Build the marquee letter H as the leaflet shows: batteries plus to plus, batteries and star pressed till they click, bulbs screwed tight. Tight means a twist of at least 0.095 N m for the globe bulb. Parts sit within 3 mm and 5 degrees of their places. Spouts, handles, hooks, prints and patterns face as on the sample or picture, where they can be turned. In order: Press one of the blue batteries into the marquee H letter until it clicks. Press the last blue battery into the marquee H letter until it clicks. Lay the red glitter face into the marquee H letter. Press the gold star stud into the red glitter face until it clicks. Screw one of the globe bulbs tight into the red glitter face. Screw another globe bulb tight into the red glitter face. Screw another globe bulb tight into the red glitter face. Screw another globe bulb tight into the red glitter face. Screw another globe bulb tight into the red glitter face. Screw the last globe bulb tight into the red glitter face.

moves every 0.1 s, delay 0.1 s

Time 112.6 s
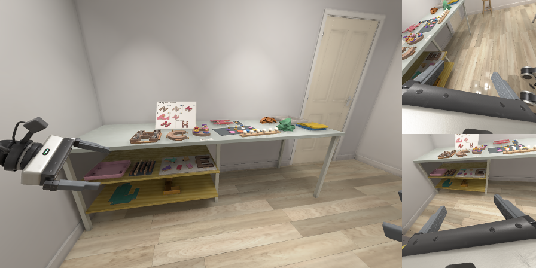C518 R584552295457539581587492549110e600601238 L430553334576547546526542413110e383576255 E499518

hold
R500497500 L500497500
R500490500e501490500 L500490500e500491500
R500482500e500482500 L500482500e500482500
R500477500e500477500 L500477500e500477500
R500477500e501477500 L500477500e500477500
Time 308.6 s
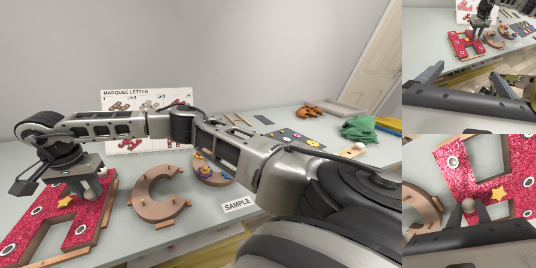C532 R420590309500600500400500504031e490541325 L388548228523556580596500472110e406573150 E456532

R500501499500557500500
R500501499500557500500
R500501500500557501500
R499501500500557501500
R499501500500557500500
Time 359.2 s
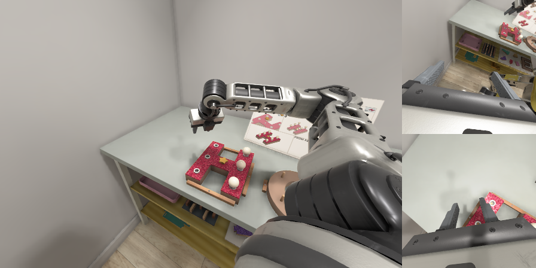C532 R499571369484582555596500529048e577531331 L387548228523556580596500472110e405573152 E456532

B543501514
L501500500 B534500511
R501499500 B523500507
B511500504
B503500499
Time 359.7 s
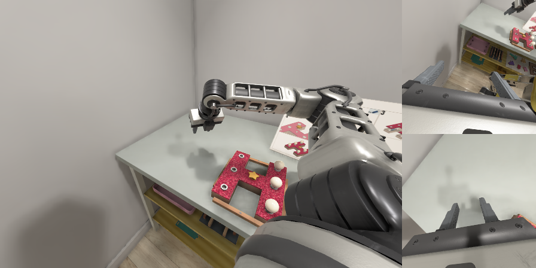C532 R499571370484582555596500529048e579531329 L388548228523556580596500472110e406573150 E456532

B499500491
B499500480
L500500500 B500500471
R501500500 L500500501 B501500462
B501500454
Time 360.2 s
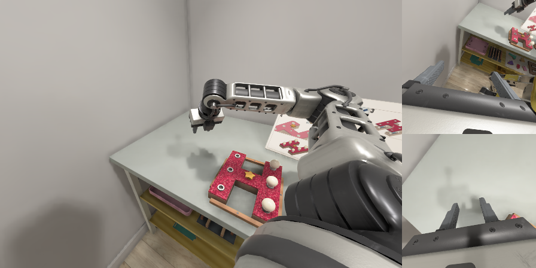C532 R499570370484582555596500529048e581531327 L388548228523556580596500472110e405573152 E456532

R501500500 B500500445
B500500438
R501500500 B500500432
L500500501 B500500428
B499500424
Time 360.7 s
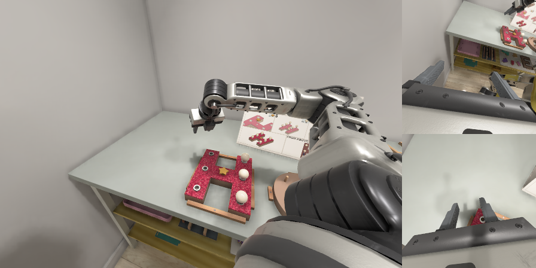C532 R500570370484582555596500529048e583531326 L388548228523556580596500472110e404573153 E456532

B499500420
R501500500 B500500418
B500500417
B500500418
B499500419
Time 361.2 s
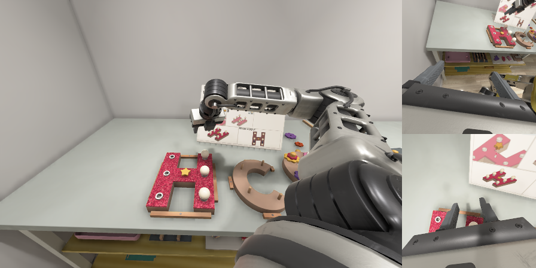C532 R500570370484582555596500529048e583531326 L388548228523556580596500472110e404573153 E456532

B499500422
B500500426
B500500431
R499500500 B500500436
B500500443
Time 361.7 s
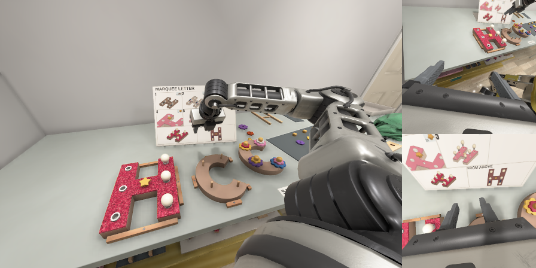C532 R500570370483582555596500529048e582531326 L388548228523556580596500472110e404573153 E456532

L500500499 B500500451
R499501500 B500500459
B499500468
R499500500 B499500477
L500500499 B500500487
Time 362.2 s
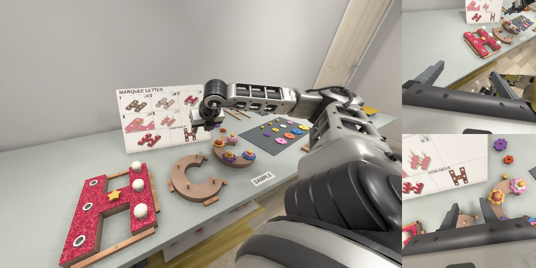C532 R499571370483582555596500529048e580531328 L388548228523556580596500472110e406573150 E456532

R499500500
hold
hold
hold
hold
